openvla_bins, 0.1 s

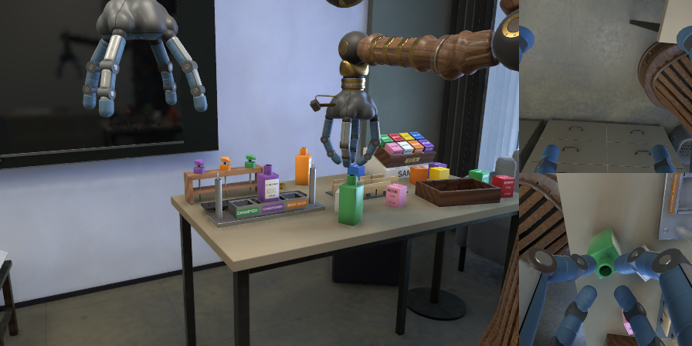R 238 -38 1152, 0 97 23, 38 -22 90, 38, tips 0 -29 179, 29 0 179, 0 29 179, -29 0 178. L -208 -128 776, 0 97 24, 26 -23 94, 195, tips 0 110 179, 110 0 179, 0 -110 179, -110 0 179. Base. Camera 418, 0 -97 -24

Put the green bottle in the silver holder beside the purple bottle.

128 131 129 128 130 128 50 128 128 128 128 128 128 128 128 128 128 128 128 128 128 128 128 128 128 255 128 128 128 128 128 128 128 128 128 128 128 128 128 128 128
